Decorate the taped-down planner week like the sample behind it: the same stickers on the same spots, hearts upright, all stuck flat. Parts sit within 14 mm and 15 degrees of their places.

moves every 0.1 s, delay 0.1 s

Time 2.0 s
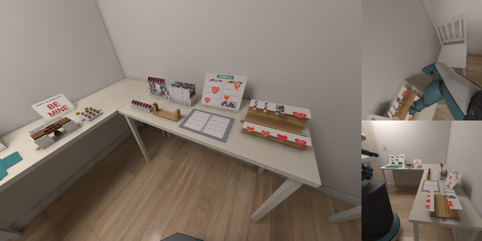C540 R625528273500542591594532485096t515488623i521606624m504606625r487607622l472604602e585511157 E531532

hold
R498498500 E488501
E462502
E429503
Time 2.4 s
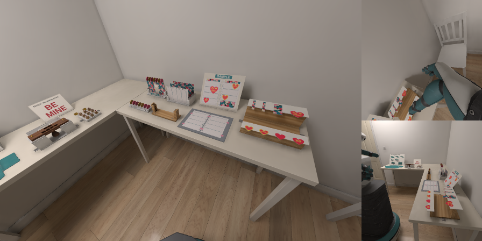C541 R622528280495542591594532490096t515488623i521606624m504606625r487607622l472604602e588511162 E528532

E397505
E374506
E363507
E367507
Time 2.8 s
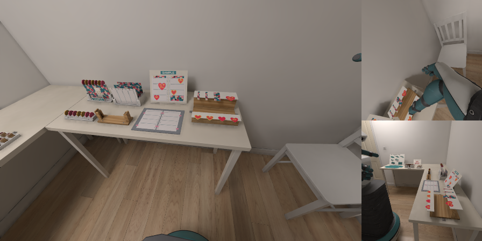C544 R584528333454542578588532535096t515488623i521606624m504606625r487607622l472604602e608510213 E500533

E384506
E413504
E448502
hold
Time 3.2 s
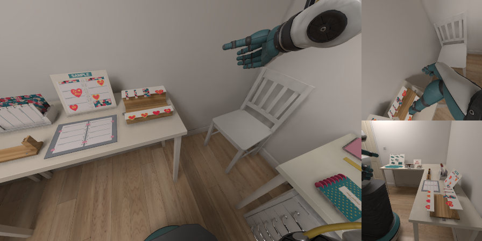C544 R536528359427542554568532566096t515488623i521606624m504606625r487607622l472604602e606510258 E477534

hold
hold
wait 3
R499499499
R498506500e502511504
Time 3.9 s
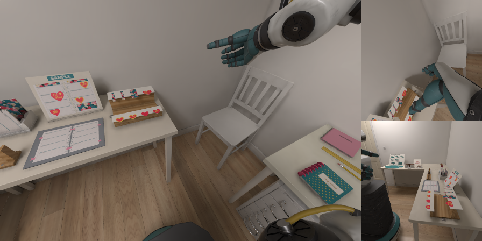C544 R529528361424542550564532570096t515488623i521606624m504606625r487607622l472604602e604510264 E474534

R498514500e502522506
R498518500e503530506
R499514499e503530505
R500506497e503522502
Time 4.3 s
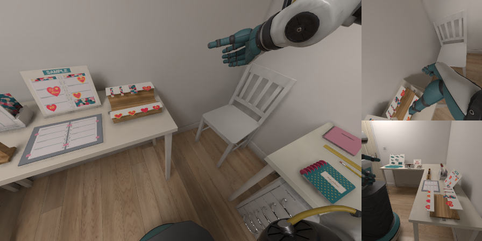C545 R531528359425542550564532570096t515488623i521606624m504606625r487607622l472604602e606513262 E474534

R500498496
hold
hold
hold
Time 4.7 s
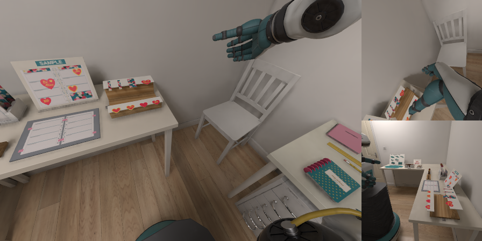C546 R532525356425542551564532570096t515488623i521606624m504606625r487607622l472604602e607512260 E474534

hold
Rm500499500
Ri498500500m500485500r500492501l500499501
Ri496500500m500453485r500462496l502480507
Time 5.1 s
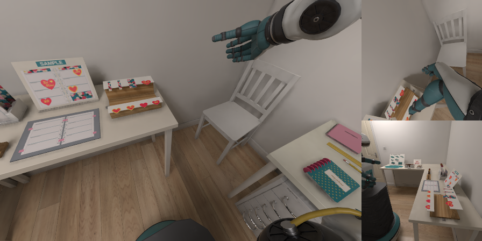C546 R532526357424542550564532570096t515488623i521606624m504605625r487606622l472604602e607512260 E474534

Ri495500500m501445465r502438471l505448498
Rm502460454r502448450l507438471
Ri498500500m502484465r503476452l505460452
Rr501496474
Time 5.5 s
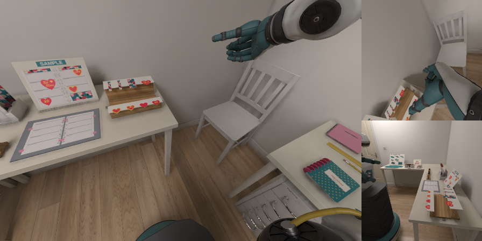C546 R532526356424542550564532570072t515488623i516604624m505546584r490541582l478542588e607512260 E474534

Rl500501483
Rr500500498l501500498
R494501498498499503500t500511501i500489501r500500499l500501498
R485507497494498508500
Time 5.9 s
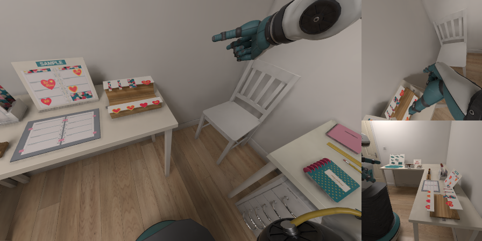C546 R532526356424542550564532570072t515488623i515606624m506544575r490540567l479538561e607512260 E474534

R476513496489497514500t500514501i500486501
R469517496485497519500t500512500i500487500
R467518496481498524500t500513500i500487500
R466517495479498527500t500512500i500488500
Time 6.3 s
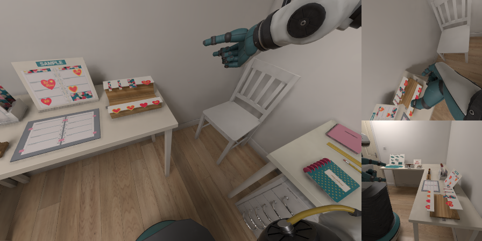C546 R521532355414531541551558564044t515506625i515586625m506544574r490540566l478539560e605511266 E474534

R468514496477500529500t500511500i500488500
R471511498476502530500t500510500i500488500
R476509501476504531500t500509500i500490500
R482507504476505531500t500509500i500495500
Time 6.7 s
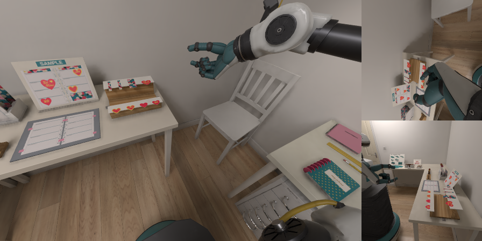C546 R508537354407504536519591537023t515519625i515571625m506544574r490540566l478539560e604516274 E474534

R488506508477506530500t500499500
R493506510476507529500t500504499i500493499m500500499r500500498l501500499
R498507512476509529500t500501500i500499500m500499500r500500499l501500500
R503507514477510529500t500506499i500496499m500500499l500500499
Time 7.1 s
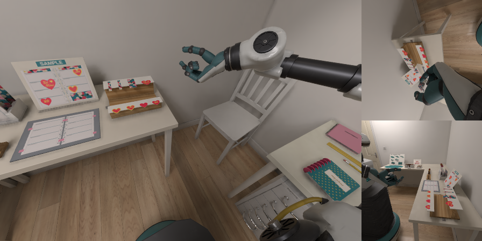C546 R504540359415479549478597503015t515524624i516564625m506544574r490540565l479539559e606527280 E474534

R507509515477510529500t500503500i500502500m500500501r500500501l500500501
R511512515477510529500i500498500m499500500l500499500
R513515514477509529500t500498501i500502501m500500501
R514517512476508530500t500503499i500497499m500500499r500500499l500500499
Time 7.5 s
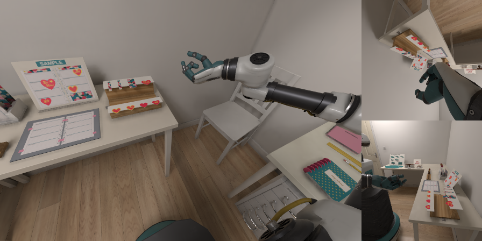C546 R508545367437467570438575479011t515528624i516564625m506543574r490540566l479539560e610545282 E474534

R512517508477507530500t500501500i499502500m501500500r499500500l500501500
R509516503480505531500m499500500r500500501
R505512499486503525500m500500501r500500501
R501505498493501513500t500499500l501500500
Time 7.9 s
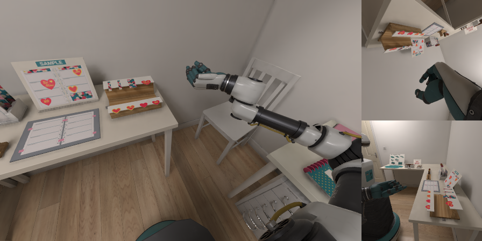C546 R514553371458468585411531468011t515528624i515565625m506543574r490540566l478539559e610571280 E474534

hold
hold
hold
hold
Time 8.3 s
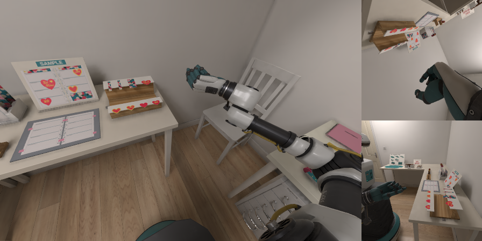C546 R514553371460468586409524467012t515528624i515566625m507543575r490540566l479539559e610573280 E474534

hold
R499497499
hold
R499497498
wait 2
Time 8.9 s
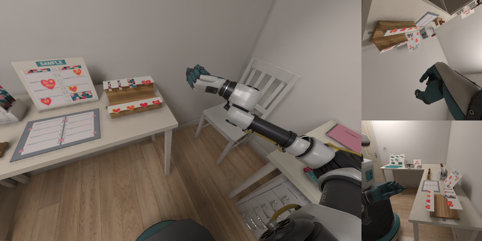C546 R514553370460468586409524467012t515528624i515566625m507543575r490540566l479539559e610573280 E474534

R497501497495500512500
R495504494489499524500
R491506494485498530500
R487505497483497532500
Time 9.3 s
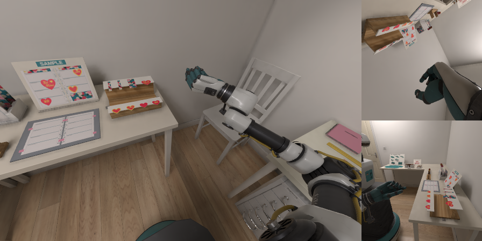C546 R514555369467469589406499465012t515528624i515566625m507543575r490540566l479539559e603593278 E474534

R481505501481496532500
R477505506479494531500
R473505512476492529500
R469507517474490527500
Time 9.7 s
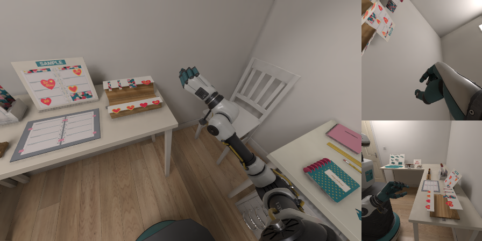C546 R506558372472482594422448467012t515528624i515566625m507543575r490540566l479539559e575620279 E474534

R465508522472490525500
R464510526470490522500
R464511527469490519500
R465513527469492517500
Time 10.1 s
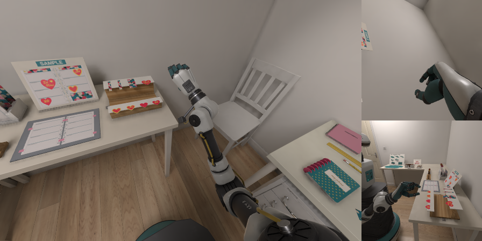C546 R491563382459510591450414487012t515528624i515566625m507543575r490540566l479539559e545626284 E474534

R463514526468493516500
R460514523467493516500
R456515519467494515500
R452516515468495514500
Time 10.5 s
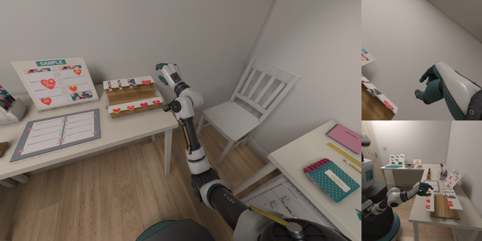C546 R474571393443538573473408527012t515528624i515566625m507543575r490540566l479539559e523620290 E474534

R453516511472495512500
R457517508476496510500
R463518506481497507500
R470519505486498505500
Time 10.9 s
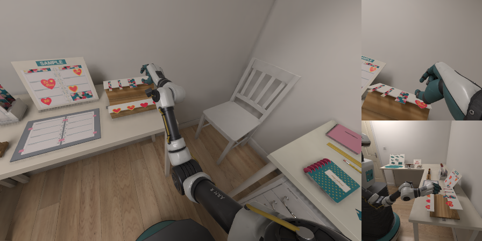C546 R456579397432551552484420557012t515528624i515566625m507543575r490540566l479539559e511614292 E474534

R478519504490499504500
R485519504494500502500
R491515504497500501500
R496512503
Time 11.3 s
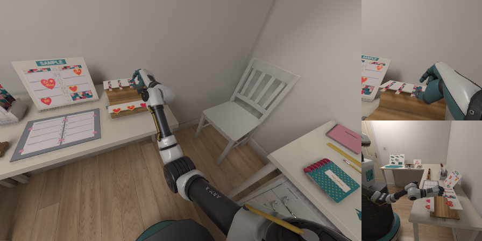C546 R445589399427554542487429570012t515528624i515566625m507543575r490540566l479539559e506610292 E474534

R499506501
R500502499
hold
hold
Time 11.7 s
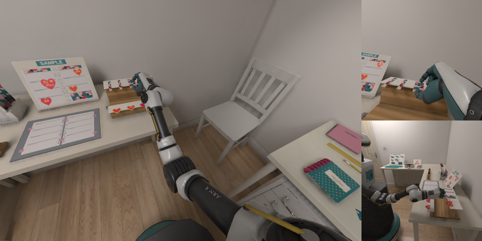C546 R444592400427554542488430570012t515528624i515566625m507543575r490540566l479539559e506611292 E474534

R499500500t500501500i500499500
R496507507t500504500i501496500
R493514512
R495511509t500504500i500495500
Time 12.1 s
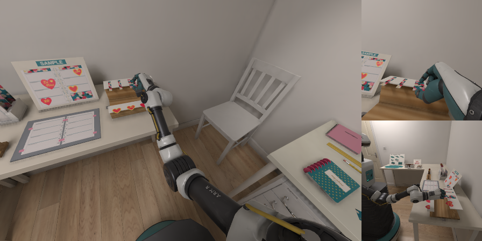C546 R443595403427554541488430570008t515531624i516563625m507543575r490540566l479539559e506609294 E474534

Rt500504500i500496500
Rt500498500i500496500
Ri501495500
R499498498i501495500
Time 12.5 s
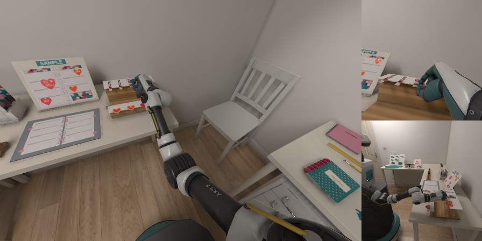C546 R442596404427554542488430570005t515531624i516558625m507543575r490540566l479539559e506608294 E474534

Ri501495500
Ri500495500
Rt500503500i500498499m500500499r500500499
R500494498t501507499i501495498m500500497r500500497l500500498
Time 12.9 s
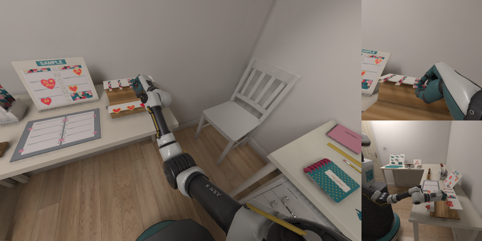C546 R442596404427554542488430570003t515530624i516553626m507544575r490540566l479539559e506608294 E474534

R499490499t500505500i501498499m499500500r500500499l500499500
R499486500t500505500m500500501r500500501
R499483500t500501500i500498499l500500501
R499473500t500504499i501494498m500500499r500501499l500501499
